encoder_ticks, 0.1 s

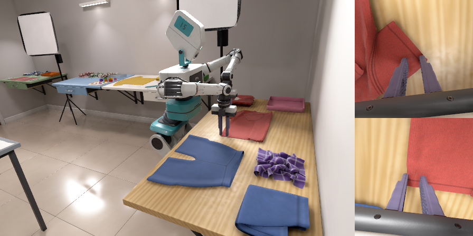R joints 114 51 -116 116 -80 78 -30, 405 -224 794, 0 0 -100, 100 1 0, 25. L joints 115 29 -112 126 -78 71 0, 327 92 794, 1 0 -100, -100 0 -1, 25. Torso joints 213. Base. Camera 755 -1312 1369, -47 79 -38, 87 48 -8
3343,2629,731,3373,1141,2930,1712,25,3355,2381,777,3480,1166,2851,2050,25,213,0,0,2048

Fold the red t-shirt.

3339,2625,728,3370,1139,2930,1713,20,3353,2380,776,3477,1164,2850,2048,20,212,0,0,2048
